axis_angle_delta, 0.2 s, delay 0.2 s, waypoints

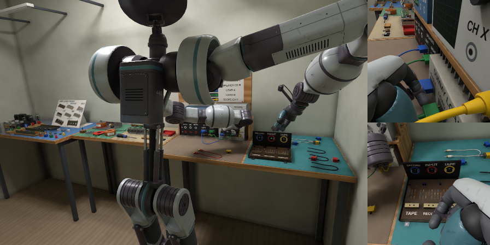R 414 -413 1042, -16 57 -81, 94 -17 -31, 11, tips 24 36 133, 26 80 135, 9 54 93. L 780 -115 880, 54 4 -84, 3 -100 -2, 16, tips 24 -32 135, 26 -80 138, 9 -55 79. Base. Camera -735 -451 1383, 88 41 -24, 41 -91 -6

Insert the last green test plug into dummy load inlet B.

right position: 0.2 0.1 -0.1; rotation: -0.02 -0.28 -0.96 0.8; gripper: 1.1; thumb: 0.0 0.0 0.0; index: -0.1 0.0 0.0; middle: 0.0 0.0 0.0
left position: -1.1 0.3 -0.3; rotation: 0.03 0.60 0.80 0.1; gripper: 2.7; thumb: 0.0 0.8 -0.1; index: -0.1 -1.0 -0.3; middle: 0.0 0.1 0.7
base: 0.0 0.0 0.0
